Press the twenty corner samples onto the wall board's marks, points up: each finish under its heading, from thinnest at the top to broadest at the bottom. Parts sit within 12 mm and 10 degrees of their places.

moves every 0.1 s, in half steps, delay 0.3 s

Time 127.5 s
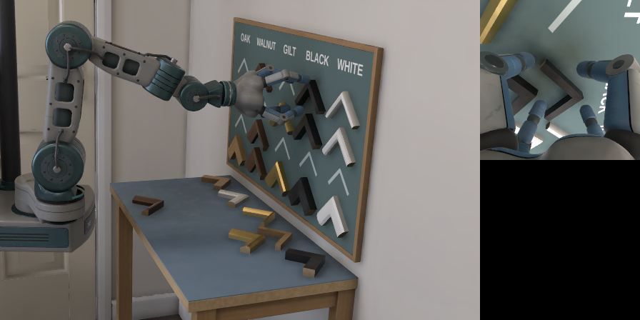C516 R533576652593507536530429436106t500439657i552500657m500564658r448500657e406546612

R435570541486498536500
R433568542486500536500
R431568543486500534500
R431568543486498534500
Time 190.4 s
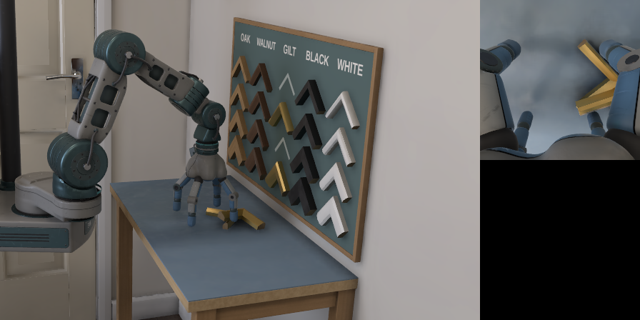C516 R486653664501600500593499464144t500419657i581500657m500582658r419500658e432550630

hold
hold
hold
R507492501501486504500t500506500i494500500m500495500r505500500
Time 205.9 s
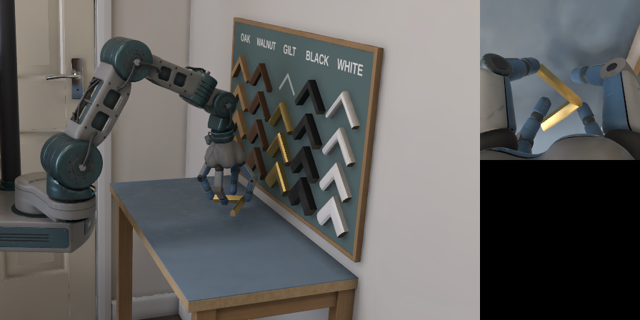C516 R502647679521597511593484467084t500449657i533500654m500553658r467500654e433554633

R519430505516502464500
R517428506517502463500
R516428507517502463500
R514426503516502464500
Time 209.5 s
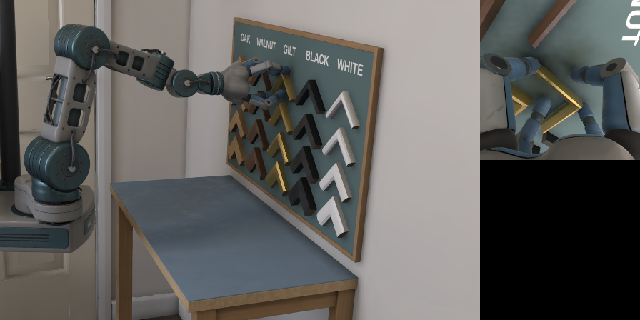C516 R528573687593500537526429434086t500449657i533500654m500553657r467500654e415548623

Rt500492500i521500503r479500503
Rt500498501i517500503m500508500r483500503
Rt500502500i509500501m500501500r491500501
Ri505500501m500495500r495500501
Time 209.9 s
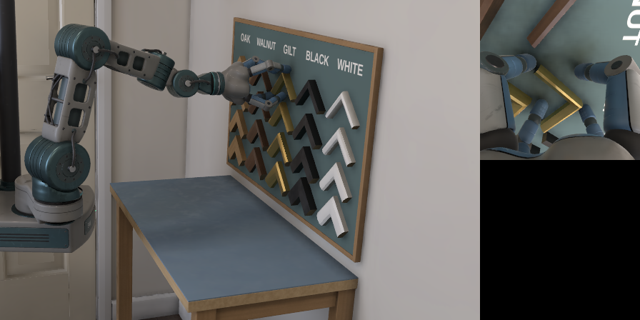C516 R528573687593500537526429434101t500440657i545500655m500560657r455500655e415548623

Ri503500500m500494500
hold
hold
hold
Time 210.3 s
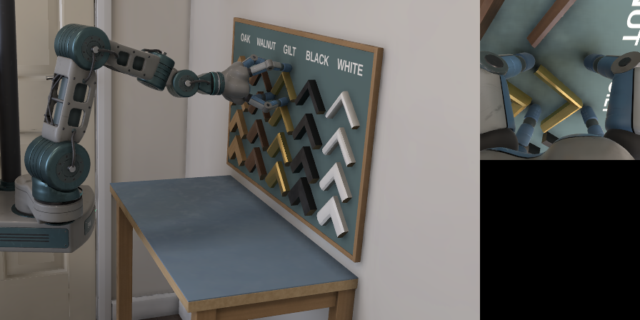C516 R528573687593500537526429434102t500441657i557500657m500562657r442500657e415548623

R499500503
hold
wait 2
R477500490
R453502480499500503500
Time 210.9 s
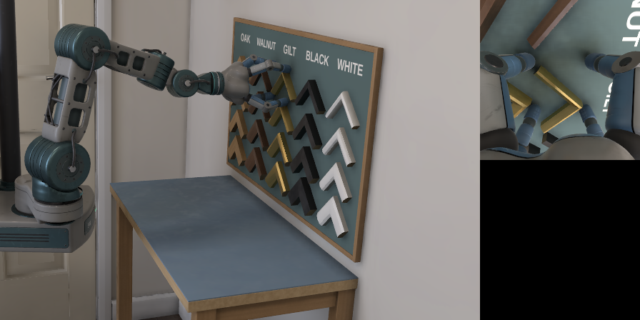C516 R528573688593500537527429434099t500441657i559500657m500559657r441500658e415548623

R442504474495500515500
R443512476490500528500
R441516476484500536500
R438514475483500539500
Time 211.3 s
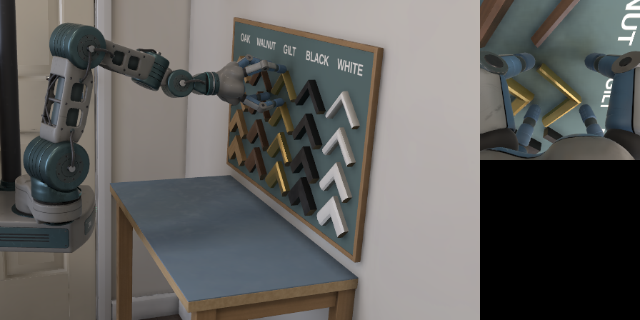C516 R522573685593502537528429435099t500441657i559500657m500559657r441500658e408547618

R438512475485500538500
R441512476485500538500
R444512477483500539500e477500481
R451512481484500536500
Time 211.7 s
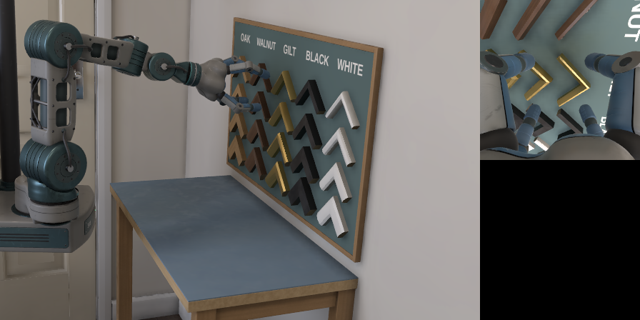C516 R509577680589528536545432442099t500441657i559500657m500559657r441500658e399546608

R470508489490500523500
R490504496
R500502500
hold
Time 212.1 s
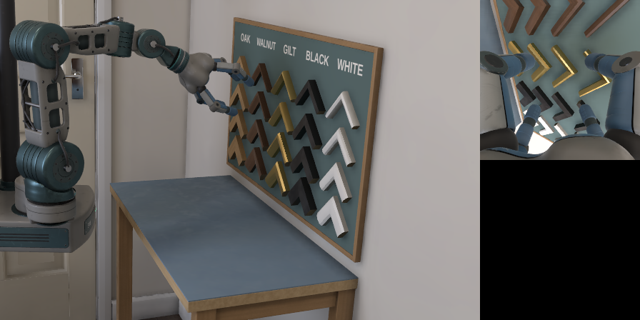C516 R498580675579553532561440448099t500441657i559500657m500559657r441500658e396546605

hold
hold
hold
hold
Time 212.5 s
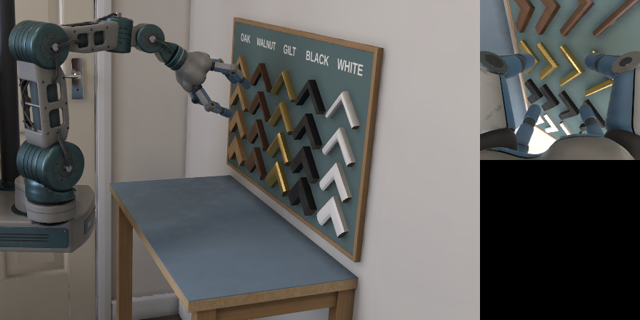C516 R497580675578554531562441449099t500441657i559500657m500559657r441500658e396546605

hold
hold
hold
hold
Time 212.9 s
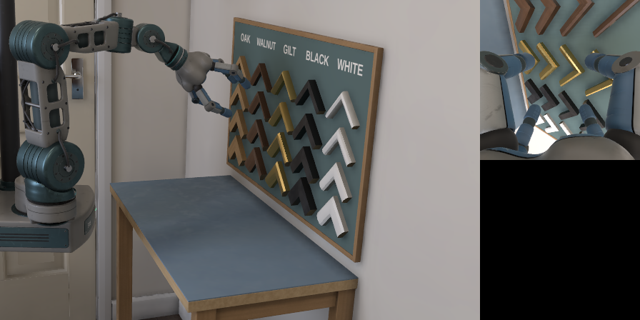C516 R497580675578555531562441449099t500441657i559500657m500559657r441500658e396546605

hold
hold
hold
hold
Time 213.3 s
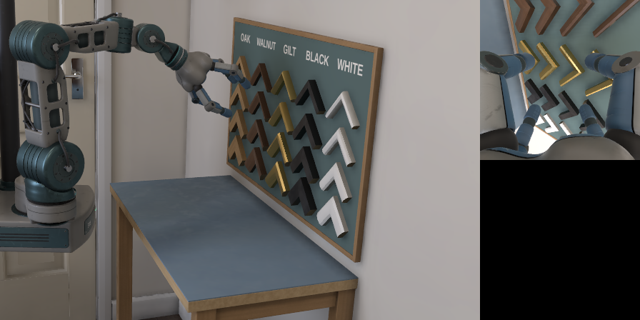C516 R497580675578555531562441449099t500441657i559500657m500559657r441500658e396546605

done
